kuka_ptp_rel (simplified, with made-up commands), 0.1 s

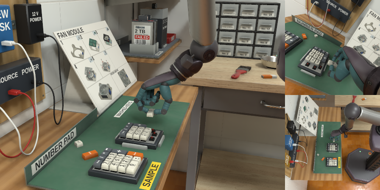R joints -20 63 -23 123 -32 -56 40, 467 64 59, 5 22 -97, 97 20 9, 6, tips 18 30 106, 18 60 108, 6 43 70, -10 40 63, -21 40 57. Torso joints 861. Base. Camera 106 791 398, 44 -83 -33, -88 -47 1

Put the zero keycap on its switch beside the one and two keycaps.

PTP_REL {A1 -2.37, A2 0.80, A3 1.39, A4 0.44, A5 3.75, A6 -0.26, A7 -0.88}
GRIP(4.3)
SET_torso({t1 1.2})
